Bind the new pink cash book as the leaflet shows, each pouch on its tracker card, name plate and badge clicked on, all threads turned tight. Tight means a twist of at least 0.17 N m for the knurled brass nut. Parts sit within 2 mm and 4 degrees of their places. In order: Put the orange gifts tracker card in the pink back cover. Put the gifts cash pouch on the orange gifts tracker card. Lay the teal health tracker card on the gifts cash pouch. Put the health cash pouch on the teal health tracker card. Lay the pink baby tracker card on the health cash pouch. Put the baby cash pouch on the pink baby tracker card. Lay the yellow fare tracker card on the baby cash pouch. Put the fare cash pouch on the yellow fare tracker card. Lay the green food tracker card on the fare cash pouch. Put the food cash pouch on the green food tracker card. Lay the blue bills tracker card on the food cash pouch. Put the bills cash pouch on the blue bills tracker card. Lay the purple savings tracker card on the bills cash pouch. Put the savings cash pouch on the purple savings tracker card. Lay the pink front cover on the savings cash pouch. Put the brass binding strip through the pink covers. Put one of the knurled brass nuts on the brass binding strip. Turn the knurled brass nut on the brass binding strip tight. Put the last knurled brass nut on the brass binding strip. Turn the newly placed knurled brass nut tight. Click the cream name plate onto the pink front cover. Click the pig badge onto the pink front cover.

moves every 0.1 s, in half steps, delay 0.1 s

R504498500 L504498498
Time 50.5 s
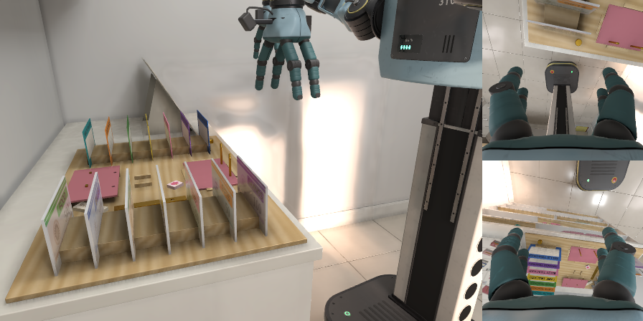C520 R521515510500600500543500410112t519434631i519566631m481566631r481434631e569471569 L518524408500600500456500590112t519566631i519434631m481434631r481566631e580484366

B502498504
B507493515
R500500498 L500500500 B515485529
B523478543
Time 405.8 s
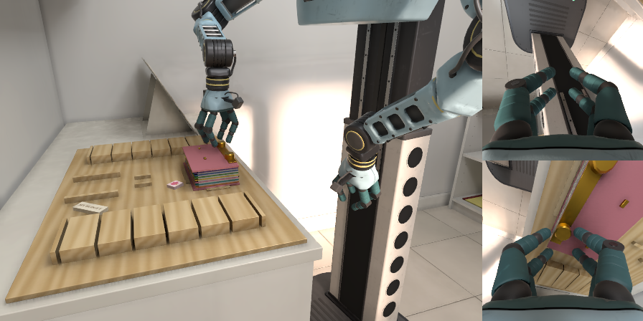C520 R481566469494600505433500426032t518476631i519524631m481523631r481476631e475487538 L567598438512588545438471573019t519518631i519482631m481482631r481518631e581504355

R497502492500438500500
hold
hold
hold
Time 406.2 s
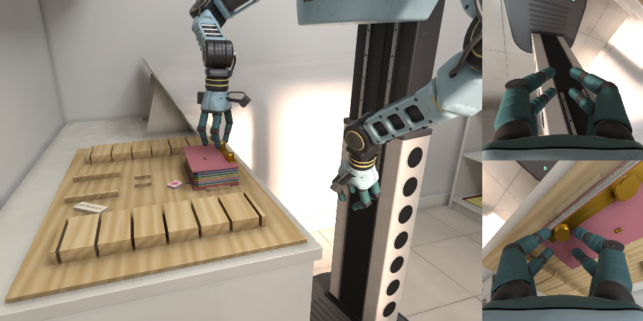C520 R480567467493600502463500407032t518476631i519524631m481523631r481476631e474485537 L567598438512588545438471573019t519518631i519482631m481482631r481518631e581504355

hold
hold
hold
R500500502
R501500504
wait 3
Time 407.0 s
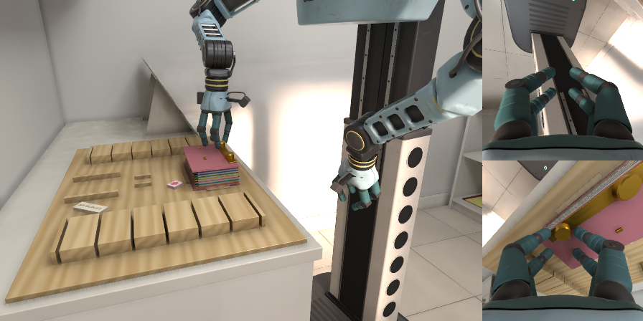C520 R480567468493600502463500407032t518476631i519524631m481523631r481476631e474485537 L567598438512588545438471573019t519518631i519482631m481482631r481518631e581504355

hold
R500500500500502500500t500505500i500495500m500495500r500506500
R500500500500508500500
R500500502500524500500t500505500i500495500m500495500
R503498506500544500500t500505500i500495500m500495500r500505500
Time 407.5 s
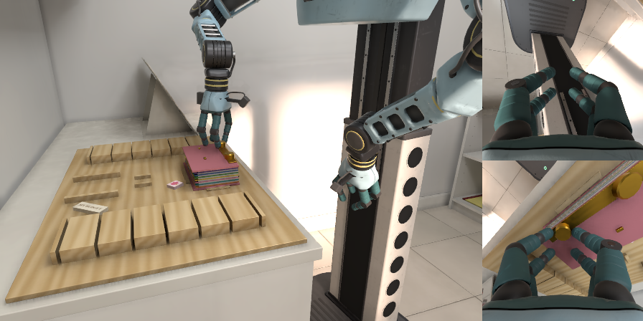C520 R479567468494600503459500409023t518480631i519520631m481519631r481481631e474485537 L567598438512588545438471573019t519518631i519482631m481482631r481518631e581504355

R508498511500580500500t500502499i500496499m500497499r500504499
R514498512500614500500t500506497i500489496m500490496r500510496
R518500513500636500500t501511496i500483493m500485494r500516493
R522500511500644500500t501512496i500481492m500484493r500516493
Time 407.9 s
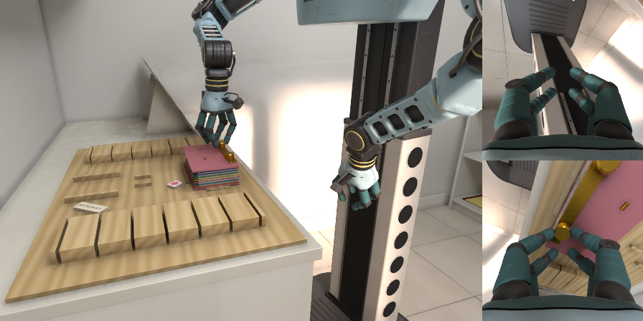C520 R481567469495600505423500437020t518482630i519518631m481513629r481487630e475487538 L567598438512588545438471573019t519518631i519482631m481482631r481518631e581504355

R523498506500648500500t500513496i500480492r500512495
R525496502500648500500m500492497
R524496496500648500500
R523496492500648500500
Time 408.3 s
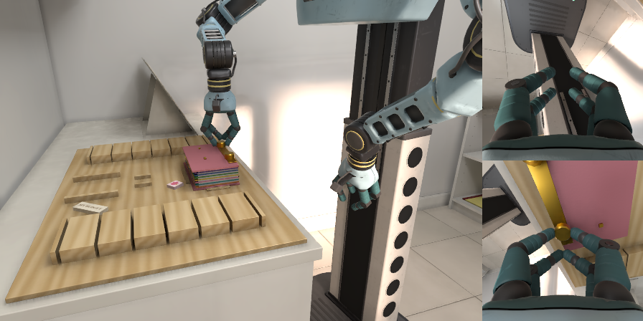C520 R485567470502600507403500526018t518483630i519518631m481506627r481495627e479492540 L567598438512588545438471573019t519518631i519482631m481482631r481518631e581504355

R520496489500648500500
R516496485500650500500
R513498482500650500500
R509498480500650502500
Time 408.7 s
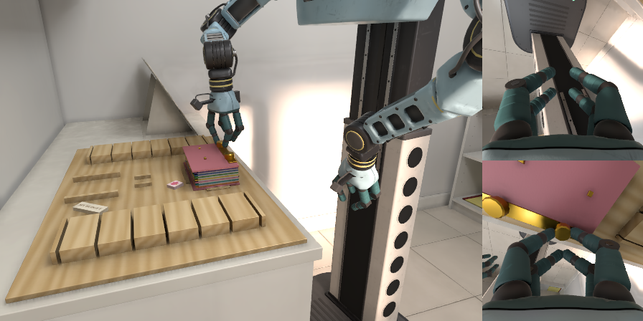C520 R487567468507600504457500590018t518483631i519517631m481506627r481494627e483496540 L567598438512588545438471573019t519518631i519482631m481482631r481518631e581504355

R505498479500648502500
R501496480500648502500
R495496481500648500500
R493496481498648500500
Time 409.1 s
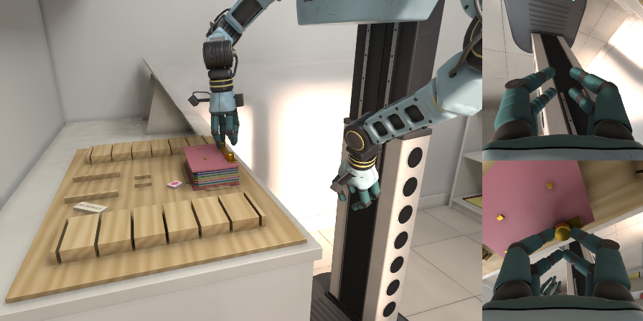C520 R488567464507600498540499592018t518483631i519517631m481506627r481494627e487501541 L567598438512588545438471573019t519518631i519482631m481482631r481518631e581504355

R487496484500648502500
R484498488500650502500
R483498493500650502500
R481498497500650500500
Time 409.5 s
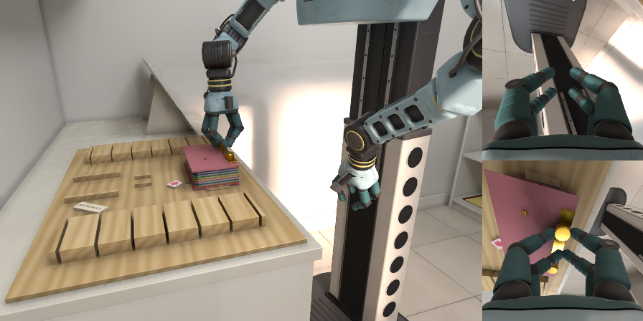C520 R485567462503600494592499540018t518483631i519517631m481506627r481494627e490504541 L567598438512588545438471573019t519518631i519482631m481482631r481518631e581504355

R480496501500648500500
R481496505500648500500
R482496511500648502500
R486496514500644502500
